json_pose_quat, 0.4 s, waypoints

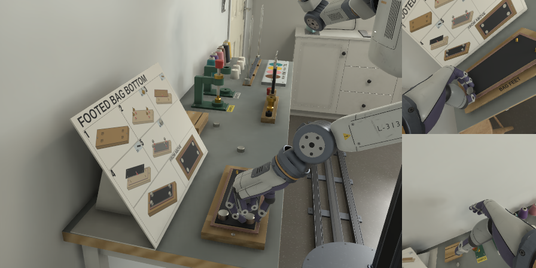R 544 -362 459, 49 66 -57, 75 -65 -11, 96, tips 15 -12 123, 21 106 124, 4 106 125, -13 107 122, -28 104 102. L 502 431 43, 0 0 -100, -98 20 0, 14, tips 16 -33 123, 23 -61 124, 6 -62 125, -10 -42 56, -22 -42 51. Base. Camera 576 1036 515, 5 -90 -43, -100 -6 2
{"right": {"position": [0.544, -0.362, 0.459], "rotation": [0.233, -0.817, -0.344, -0.399], "gripper": 0.096, "thumb": [0.015, -0.012, 0.123], "index": [0.021, 0.106, 0.124], "middle": [0.004, 0.106, 0.125], "ring": [-0.013, 0.107, 0.122], "little": [-0.028, 0.104, 0.102]}, "left": {"position": [0.502, 0.431, 0.043], "rotation": [0.001, 0.631, -0.776, 0.000], "gripper": 0.014, "thumb": [0.016, -0.033, 0.123], "index": [0.023, -0.061, 0.124], "middle": [0.006, -0.062, 0.125], "ring": [-0.010, -0.042, 0.056], "little": [-0.022, -0.042, 0.051]}, "base": [0.000, 0.000, 0.000]}

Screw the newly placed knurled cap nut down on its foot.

{"right": {"rotation": [0.233, -0.817, -0.345, -0.399]}, "left": {"position": [0.503, 0.433, 0.043], "rotation": [0.001, 0.469, -0.883, -0.001], "gripper": 0.000, "thumb": [0.015, -0.048, 0.118], "index": [0.022, -0.055, 0.122], "middle": [0.006, -0.056, 0.121], "little": [-0.021, -0.041, 0.051]}}
